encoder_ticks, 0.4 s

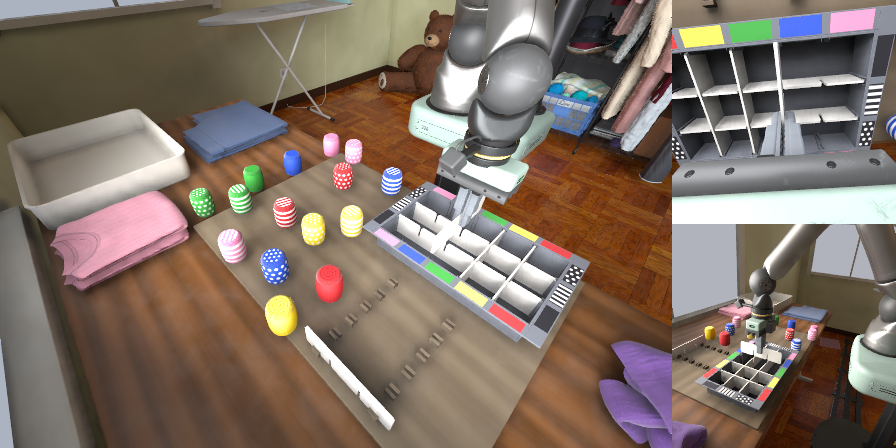R joints -21 31 14 112 -11 39 42, 442 252 101, 0 0 -100, 0 -100 0, 2. Torso joints 503. Camera 862 387 450, -49 -53 -69, -73 69 -1
1811,2397,2207,3319,1918,2493,2527,2,503

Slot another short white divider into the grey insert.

1801,2426,2195,3326,1907,2452,2536,0,503
